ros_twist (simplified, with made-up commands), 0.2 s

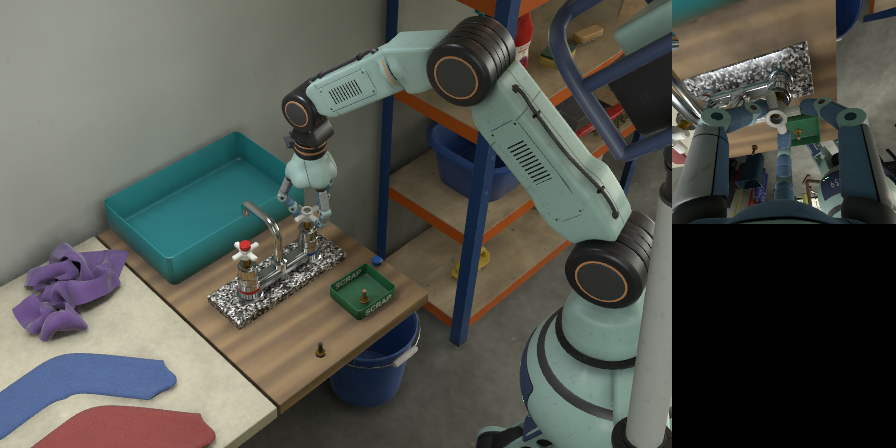R 501 -185 140, 0 1 -100, -98 -19 0, 40, tips 0 -27 147, 25 14 146, -24 14 146. Base. Camera 181 983 1226, 17 -72 -68, -97 -23 0

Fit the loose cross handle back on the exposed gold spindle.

twist: {linear: {x: 0.005, y: 0.001, z: 0.005}, angular: {x: 0.00, y: 0.00, z: 0.00}}
gripper: {position: 0.027}
thumb: {thumb_x: 0.000, thumb_y: -0.052, thumb_z: 0.018}
index: {index_x: 0.050, index_y: 0.029, index_z: 0.019}
middle: {middle_x: -0.051, middle_y: 0.036, middle_z: 0.026}
cmd_vel: {linear: {x: 0.000, y: 0.000}, angular: {z: 0.00}}
